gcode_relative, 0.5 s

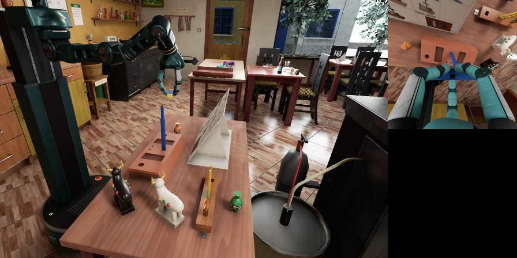R 691 17 312, 8 -11 -99, -9 -99 10, 19, tips 0 -14 151, 12 7 151, -22 13 152. Base. Camera 1106 -736 558, -35 83 -44, 92 40 3

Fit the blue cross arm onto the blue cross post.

G91 G1 X-16.9 Y-36.5 Z-22.2 A4.1 B6.9 C-12.4 S4.3
M100 (index) 1.1 -0.4 0.1
